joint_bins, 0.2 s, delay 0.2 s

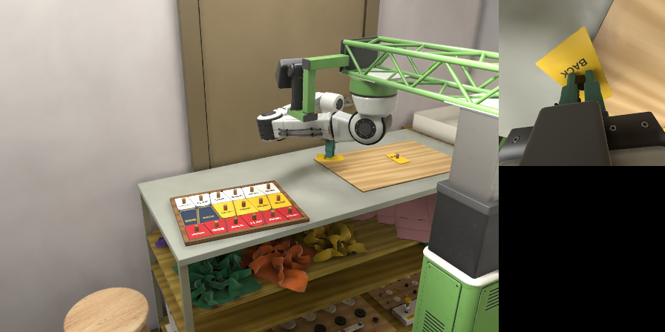R joints -35 79 88 107 -80 -95 -104, 728 -140 78, 0 0 -100, 54 -84 0, 12. Torso joints 365. Base. Camera -678 875 762, 84 -38 -39, -42 -91 -3

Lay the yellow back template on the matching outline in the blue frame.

103 127 130 138 128 127 114 0 129 128 128 128
